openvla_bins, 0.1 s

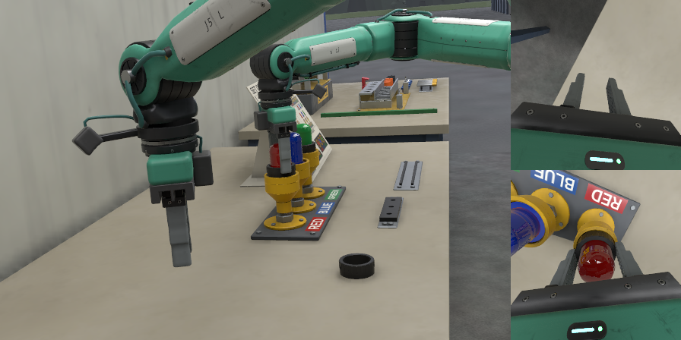R 53 -12 1349, 9 97 23, 25 20 -95, 58. L -86 93 771, 8 97 22, -8 -22 97, 34. Base. Camera 442, -8 -97 -23

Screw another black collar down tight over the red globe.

128 128 128 132 169 137 126 128 128 128 128 128 128 79 128 128 128
